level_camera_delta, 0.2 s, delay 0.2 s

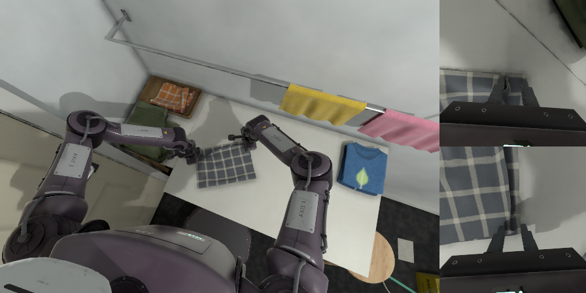R 42 958 340, -15 98 13, -18 -15 97, 31. L -210 959 281, 2 99 15, -18 -14 97, 31. Base. Camera 988, -8 94 32, 100 9 0

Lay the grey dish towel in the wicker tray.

R494473511501500499503 L503472516500500500500 B500500500
